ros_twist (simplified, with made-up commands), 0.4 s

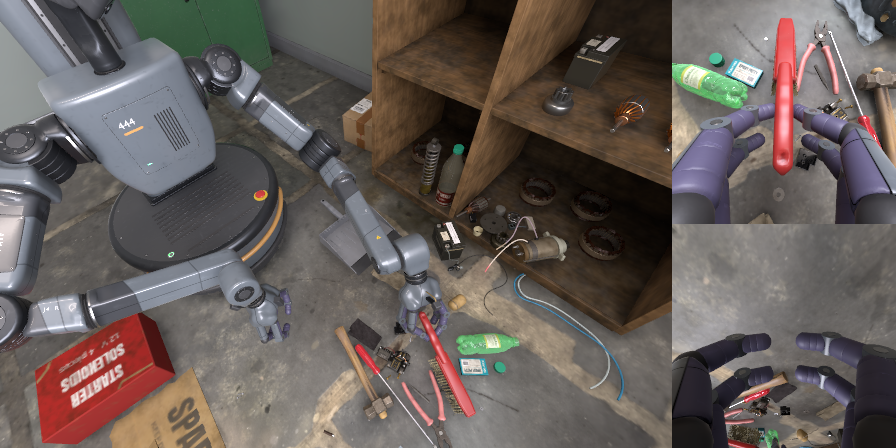R 525 -34 109, 11 13 -99, -75 67 0, 26, tips 22 -23 156, 22 23 156, -22 23 156, -22 -23 156. L 839 258 103, 49 -19 -85, -34 -94 1, 15, tips 22 16 175, 22 -17 175, -22 -35 175, -22 34 175. Camera 932 -77 1019, -49 36 -80, 67 73 -9

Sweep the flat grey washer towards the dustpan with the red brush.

right_twist: {linear: {x: 0.000, y: 0.000, z: 0.000}, angular: {x: 0.00, y: 0.00, z: 0.00}}
right_gripper: {position: 0.027}
right_thumb: {thumb_x: 0.000, thumb_y: 0.000, thumb_z: 0.000}
right_index: {index_x: 0.000, index_y: 0.000, index_z: 0.000}
right_middle: {middle_x: 0.000, middle_y: 0.000, middle_z: 0.000}
right_ring: {ring_x: 0.000, ring_y: 0.000, ring_z: 0.000}
left_twist: {linear: {x: 0.037, y: -0.024, z: 0.012}, angular: {x: -0.04, y: -0.16, z: 0.09}}
left_gripper: {position: 0.000}
left_thumb: {thumb_x: 0.000, thumb_y: 0.000, thumb_z: 0.000}
left_index: {index_x: 0.000, index_y: 0.000, index_z: 0.000}
left_middle: {middle_x: 0.000, middle_y: 0.000, middle_z: 0.000}
left_ring: {ring_x: 0.000, ring_y: 0.000, ring_z: 0.000}
